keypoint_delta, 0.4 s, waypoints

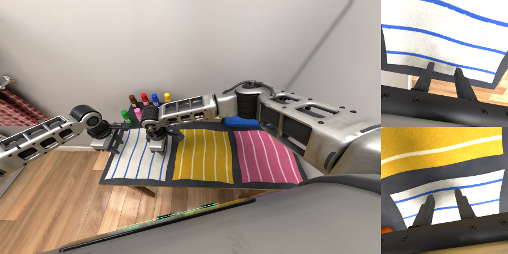R -117 511 244, 0 100 0, -4 0 -100, 40. L -321 513 251, 0 100 0, -4 0 -100, 40. Base. Head -12 55. Camera 1313, 0 82 57, 100 0 0

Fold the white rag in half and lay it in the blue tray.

R502513501499500501499500501 L500512503500500500500500500 B500500500 E500500
